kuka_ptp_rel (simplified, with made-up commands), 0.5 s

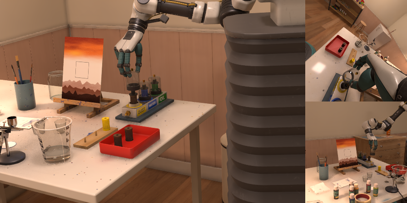R joints 13 37 91 68 -83 -57, 447 -358 907, 0 -1 -100, 52 86 -1, 40, tips 15 19 124, 23 73 125, 6 74 125, -10 43 56, -22 42 51. Torso joints 446. Base. Camera 205 1306 1338, 10 -95 -31, -99 -9 -6

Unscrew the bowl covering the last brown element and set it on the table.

PTP_REL {A1 -11.23, A2 -15.13, A3 7.95, A4 -23.67, A5 12.79, A6 17.87}
GRIP(25.0)
SET_thumb({thumb_x 1.2, thumb_y 0.1, thumb_z -0.9})
